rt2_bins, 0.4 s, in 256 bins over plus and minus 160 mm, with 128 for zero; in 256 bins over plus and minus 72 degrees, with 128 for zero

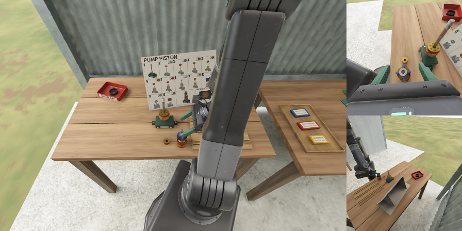R 285 173 962, -31 62 -72, 89 46 1, 79. Base. Head 26 51. Camera -101 33 1544, 56 28 -78, 44 -90 0

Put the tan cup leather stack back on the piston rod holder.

0 125 126 125 129 128 128 73 128 128 128 128 128
